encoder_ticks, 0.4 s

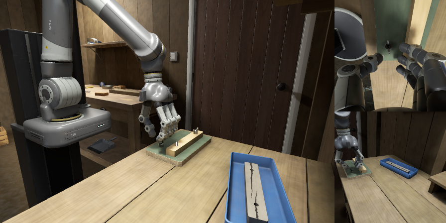R joints -12 3 6 129 -17 49 12, 450 109 78, 11 -1 -99, 99 -7 11, 33, tips 0 -29 175, 30 27 178, 0 27 178, -30 27 178. Torso joints 675. Camera 796 -390 310, -51 82 -25, 85 53 1
1917,2078,2115,3518,1854,2609,2179,33,0,-29,175,30,27,178,0,27,178,-30,27,178,675

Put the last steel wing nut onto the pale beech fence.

1916,2113,2115,3538,1863,2545,2195,21,0,-23,175,30,21,178,0,20,178,-30,21,178,675
